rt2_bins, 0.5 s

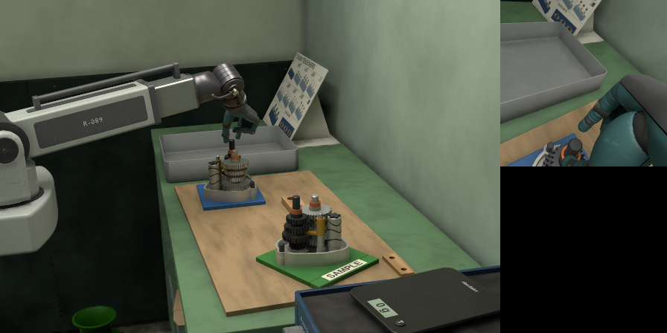R 619 288 177, -26 28 -92, 80 60 -4, 14, tips 15 24 122, 15 71 123, 6 36 86, -9 32 78, -18 32 70. Base. Camera 305 -1556 695, 18 93 -31, 98 -20 -4

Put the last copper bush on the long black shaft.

0 127 127 135 126 127 127 214 128 127 128 128 130 128 128 128 128 128 128 128 128 128 128 128 128 128
